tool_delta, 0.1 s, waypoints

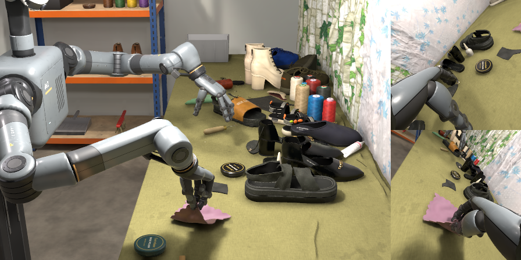R -17 722 1290, -4 100 -6, 60 7 80, 0, tips 17 48 122, 25 64 124, 6 59 124, -14 43 56. L 46 662 1798, -1 100 0, -92 -1 40, 96, tips 17 13 122, 29 -106 123, 6 -107 125, -13 -40 66. Camera 1538, -1 37 93, 100 2 0

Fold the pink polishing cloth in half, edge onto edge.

R498510494503500506500t504526485i499487496m500485493r500500500 L501500500501501500500t500500500i500501500m500500500r500500500
